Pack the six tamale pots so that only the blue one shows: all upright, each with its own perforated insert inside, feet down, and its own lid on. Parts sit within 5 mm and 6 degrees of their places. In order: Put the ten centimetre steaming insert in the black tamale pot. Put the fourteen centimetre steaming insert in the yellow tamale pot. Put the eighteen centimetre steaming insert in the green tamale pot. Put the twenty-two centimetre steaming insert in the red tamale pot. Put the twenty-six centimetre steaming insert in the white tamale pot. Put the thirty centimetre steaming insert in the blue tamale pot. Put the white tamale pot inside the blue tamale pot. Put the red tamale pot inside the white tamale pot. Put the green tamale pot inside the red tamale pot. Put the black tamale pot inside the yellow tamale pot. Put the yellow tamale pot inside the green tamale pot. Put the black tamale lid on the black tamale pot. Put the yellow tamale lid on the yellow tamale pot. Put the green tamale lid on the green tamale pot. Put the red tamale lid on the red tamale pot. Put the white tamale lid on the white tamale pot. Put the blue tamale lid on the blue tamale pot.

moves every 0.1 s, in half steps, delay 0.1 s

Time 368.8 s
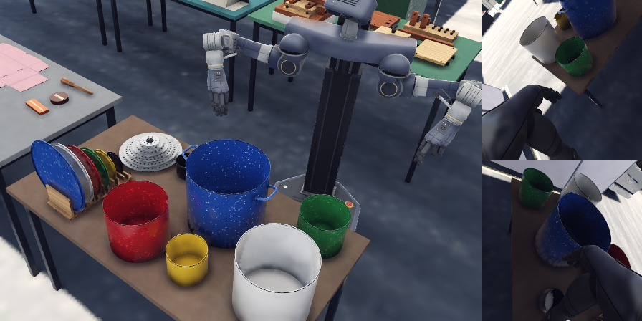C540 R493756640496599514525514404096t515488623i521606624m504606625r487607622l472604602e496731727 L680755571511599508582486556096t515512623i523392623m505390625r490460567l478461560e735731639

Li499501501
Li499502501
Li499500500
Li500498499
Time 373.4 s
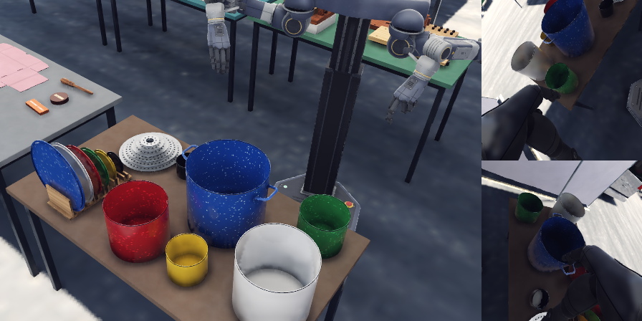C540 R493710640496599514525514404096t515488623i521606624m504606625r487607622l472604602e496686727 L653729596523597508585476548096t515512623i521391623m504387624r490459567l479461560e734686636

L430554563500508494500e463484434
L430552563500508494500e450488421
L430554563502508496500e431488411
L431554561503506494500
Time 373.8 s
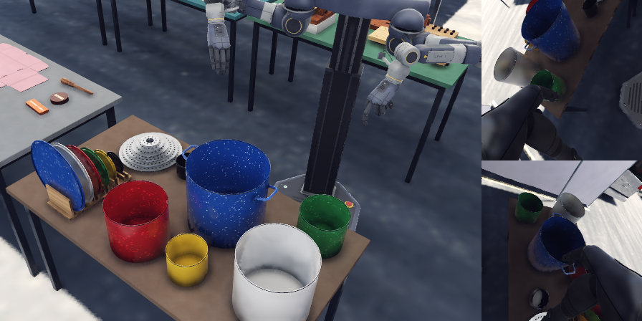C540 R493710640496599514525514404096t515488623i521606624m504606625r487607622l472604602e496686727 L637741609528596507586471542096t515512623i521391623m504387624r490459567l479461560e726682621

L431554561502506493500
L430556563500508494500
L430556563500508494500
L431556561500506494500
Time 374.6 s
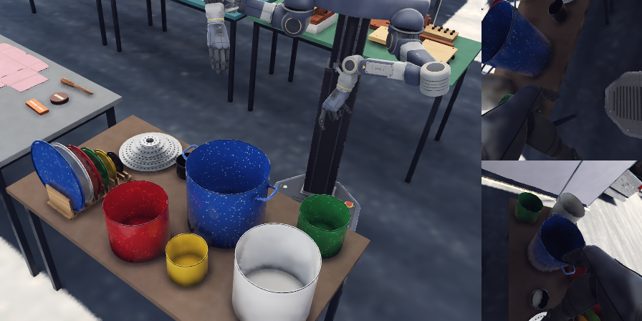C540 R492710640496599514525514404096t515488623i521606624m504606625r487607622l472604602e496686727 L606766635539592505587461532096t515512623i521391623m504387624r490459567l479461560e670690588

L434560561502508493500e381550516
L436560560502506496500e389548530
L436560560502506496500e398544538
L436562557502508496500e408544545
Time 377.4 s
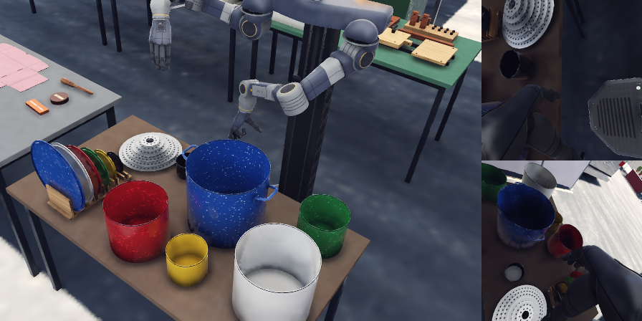C540 R437710643499599514506514401096t515488623i521606624m504606625r487607622l472604602e461686727 L519806654550586492587450503096t515512623i521391623m504387624r490459567l479461560e556720595

B555455462
B555455461
B554456461
B553457462
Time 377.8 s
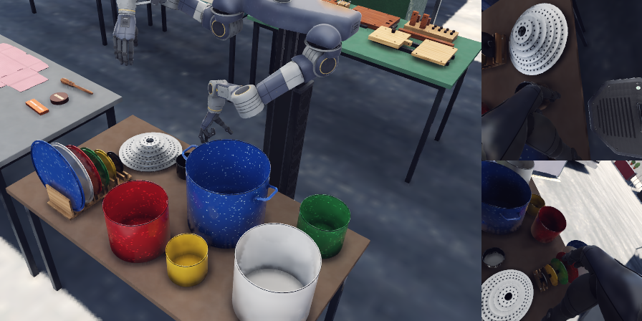C540 R405710650501599514494514401096t515488623i521606624m504606625r487607622l472604602e438686731 L487806651549586486586450492096t515512623i521391623m504387624r490459567l479461560e517720588

B552459464
B550460466
B546462468
B542465470
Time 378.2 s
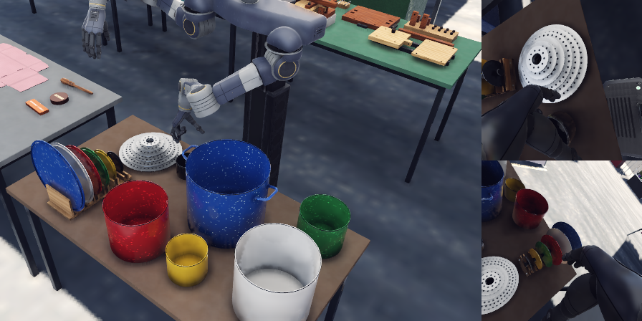C540 R376710660502599514483514402096t515488623i521606624m504606625r487607622l472604602e417686737 L457806652547586481585450483096t515512623i521391623m504387624r490459567l479461560e480720586

B539469472
B535473475
B530477479
B524481484
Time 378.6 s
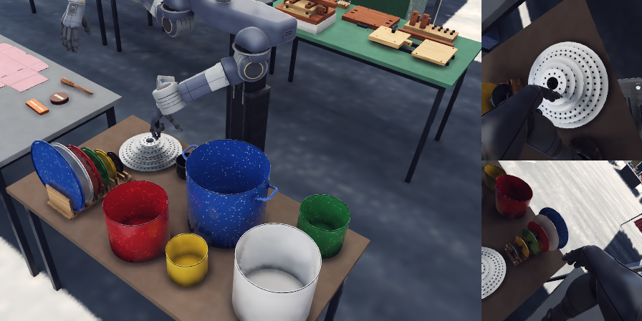C540 R355710670504599514475514404096t515488623i521606624m504606625r487607622l472604602e402686743 L436806655545586477583450476096t515512623i521391623m504387624r490459567l479461560e451720587

B518486488
B513490491
B507495495
hold
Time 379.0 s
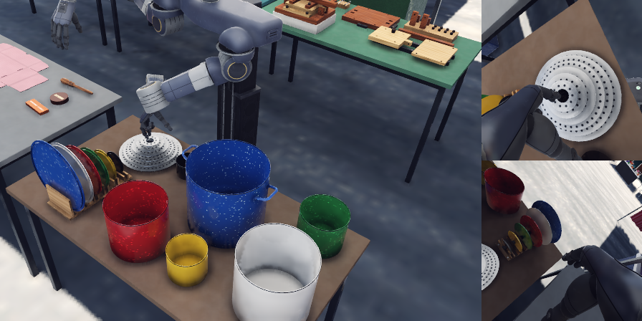C540 R346710674504599514472514405096t515488623i521606624m504606625r487607622l472604602e395686746 L426806657544586475582450473096t515512623i521391623m504387624r490459567l479461560e438720589

hold
L507512502
L507526504500502500500
L507528504
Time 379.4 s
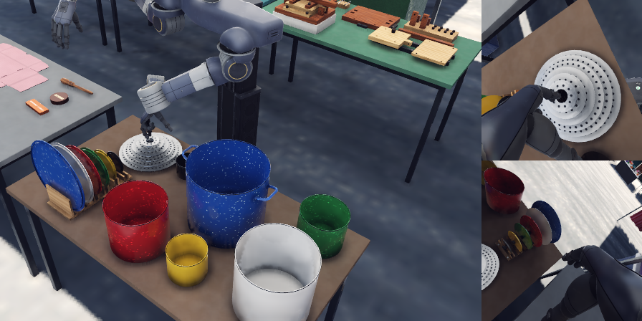C540 R347710674504599514472514405096t515488623i521606624m504606625r487607622l472604602e394686746 L427808657544586475582450473096t515512623i521391623m504387624r490459567l479461560e437720589

L506524503500502500500
L503522500
L503520500
L503512500
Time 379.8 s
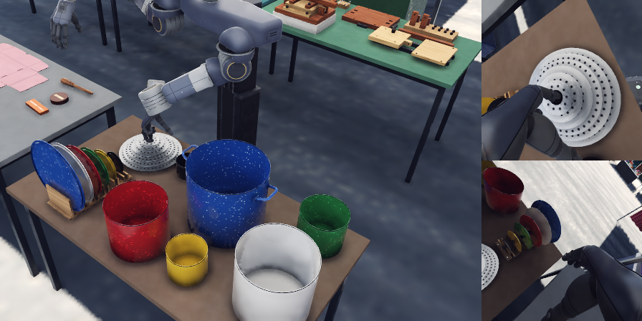C540 R346710674504599514472514405096t515488623i521606624m504606625r487607622l472604602e394686746 L428814657544586474582450472096t515512623i521391623m504387624r490459567l479461560e438724591

L503504500
hold
hold
Li501494497m500504501
Li502494497m500507501
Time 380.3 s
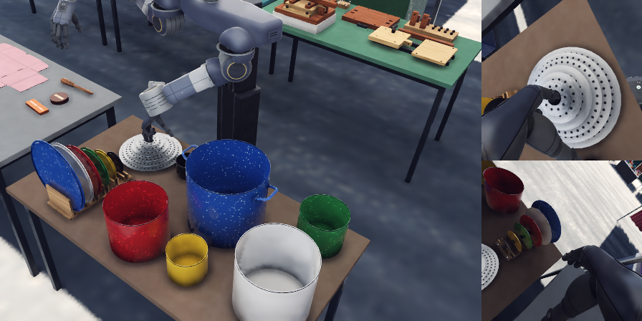C540 R346710674504599514472514405096t515488623i521606624m504606625r487607622l472604602e394686746 L428815657544586475582450472096t515512623i521390623m504387624r490459567l479461560e438725591

hold
Li501494497m500501500
Lm500498500
Li501494497m500497500
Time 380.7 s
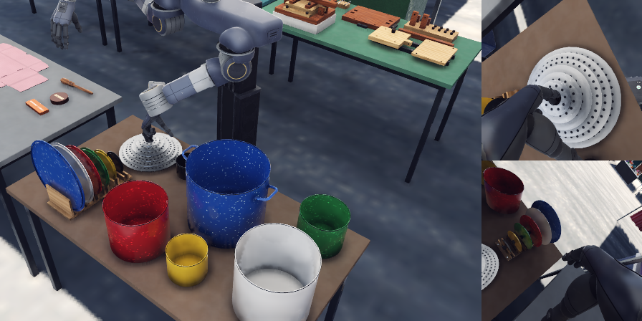C540 R346710674504599514472514405096t515488623i521606624m504606625r487607622l472604602e394686746 L428815657544586475582450472096t515512623i523387621m504393625r490459567l479461560e438725591

Li501494497
hold
Li500495497
Li500495497
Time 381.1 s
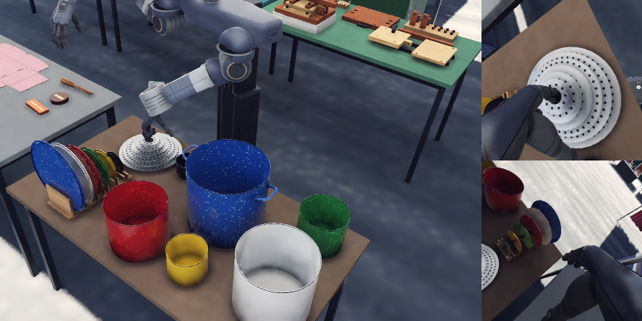C540 R346710674504599514472514405096t515488623i521606624m504606625r487607622l472604602e394686746 L428815657544586475582450472096t515512623i524381618m504390625r490459567l479461560e438725591

Li501495497
Li501495497
Li501495497
Li502495496m498501499
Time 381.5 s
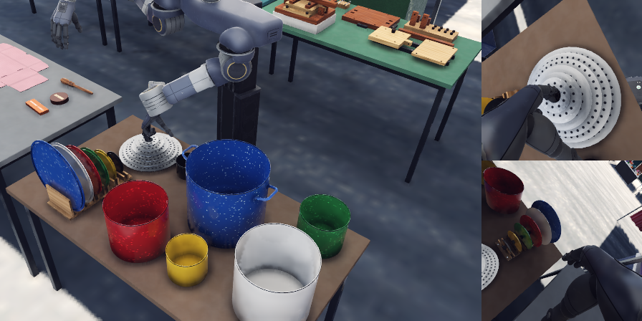C540 R346710674504599514472514405096t515488623i521606624m504606625r487607622l472604602e394686746 L428815657544586475582450472096t515512623i524377616m505389625r490459567l479461560e438725591

Lm498502499
Li503495497m497504500
Lm497505501
Li504495496m498505502
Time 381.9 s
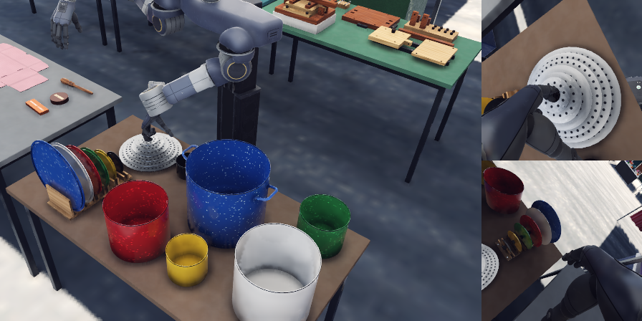C540 R346710674504599514472514405096t515488623i521606624m504606625r487607622l472604602e394686746 L428815657544586475582450472096t515512623i524376615m504390624r490459567l479461560e438725591

Lm498506503
Li505496496m498506503
Li505493495m498506503
Li505490492
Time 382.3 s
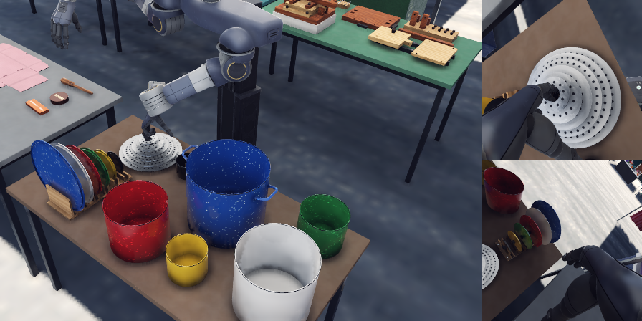C540 R346710674504599514472514405096t515488623i521606624m504606625r487607622l472604602e394686746 L428815657544586475582450472096t515512623i524376614m504390626r490459567l479461560e438725591

L503492500i505489492m498505501
L503474500i505489491m498504499e493482496
L503458497500504500500i506490491m497501499e490474490
L507454488497514500500i506493494m495502499e491470484
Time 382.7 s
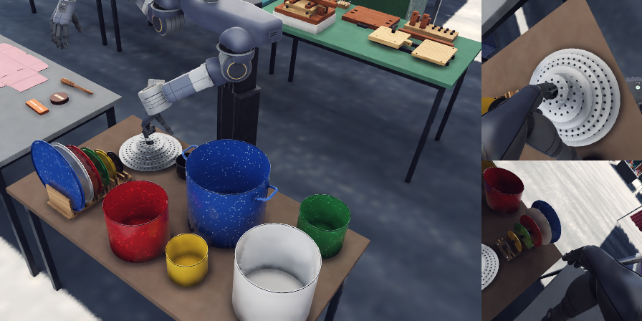C540 R346710674504599514472514405096t515488623i521606624m504606625r487607622l472604602e394686746 L427811657544586475582450472096t515512623i524368609m505389625r490459567l479461560e438723591

L512456481497524497500i507496496m494505500
L514466476496530496500m494508501
L515476472495534494500i507496496m495512502
L515480472495538494500i507496496m495511503
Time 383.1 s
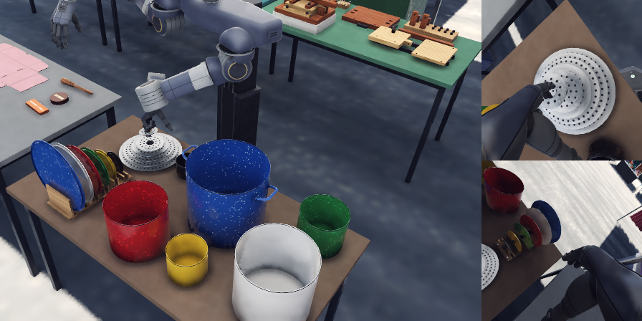C540 R346710674504599514472514405096t515488623i521606624m504606625r487607622l472604602e394686746 L429803653540585464574447458096t515512623i525368609m504388623r490459567l479461560e436717587

L515484472495538494500i508496496e498478486
L515486472497538494500i508496496m495507504e498476486
L514488474497536494500i509496496
L512488475497536494500m496506503
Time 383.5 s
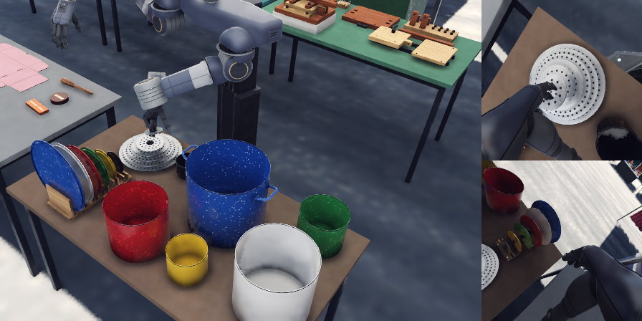C540 R346710674504599514472514405096t515488623i521606624m504606625r487607622l472604602e394686746 L432799646531582452557443441096t515512623i524371611m504390626r490459567l479461560e436713583

L512490475497538494500i510494494m496507502
L512490475499538496500i510492492m496507500
L514492476499536496500i509490491m496504499
L512492478499536496500i509490491m495502499e500482489
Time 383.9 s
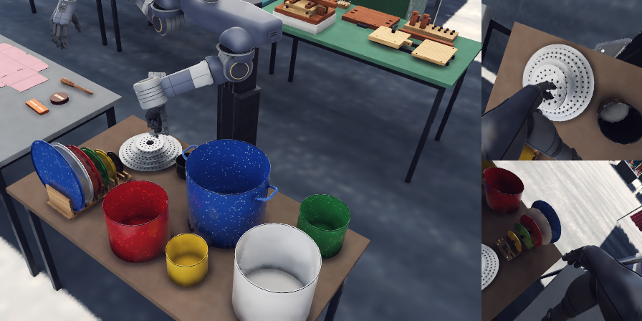C540 R346710674504599514472514405096t515488623i521606624m504606625r487607622l472604602e394686746 L434797640519580443536440428096t515512623i525371610m505390625r490459567l479461560e437710579

L512494481499538496500i509490491m494504499e499482493
L511494479499538496500i508490490m494508501e502486487
L511494479500538494500i508491490m493513502e503488486
L511494482502536496500i508494493m493512503e503486486
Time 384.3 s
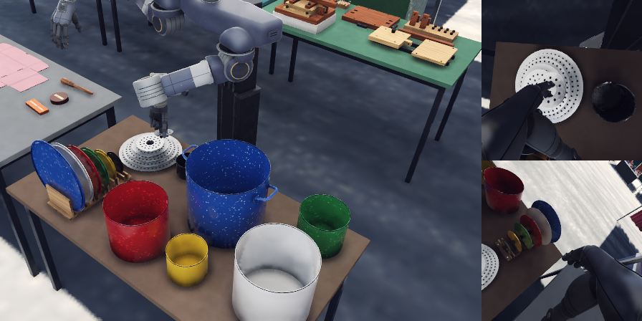C540 R346710674504599514472514405096t515488623i521606624m504606625r487607622l472604602e394686746 L435796635505579439512439422096t515512623i525364606m505386622r490459567l479461560e437706577

L510496485502536496500i509496496m493510503
L509496483502538496500i510496496m493508504
L509496483502538496500i510497496m494507504
L509496486503536497500
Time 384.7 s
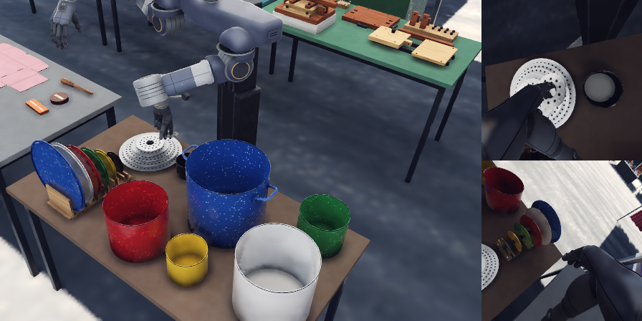C540 R346710674504599514472514405096t515488623i521606624m504606625r487607622l472604602e394686746 L436795632490580441487440421096t515512623i524367608m503387624r490459567l479461560e438704574

L509498486503536497500i510496496m495512503
L510498488503538497500i509496496m496513502e502486493
L509498489503538497500i509496496m496511502
L507500490503538497500i509496496m496510501
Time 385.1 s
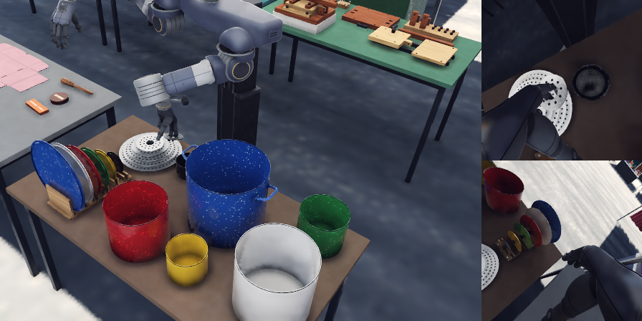C540 R346710674504599514472514405096t515488623i521606624m504606625r487607622l472604602e394686746 L437795629476581447464442427096t515512623i525371611m504391626r490459567l479461560e439702571

L509500492503536497500i508496496m496507500
L509500492504536499500i508496496m496506500
L507500493504538499500i508496496m496503499
L509502495504538499500i507496496m496500499e503492492
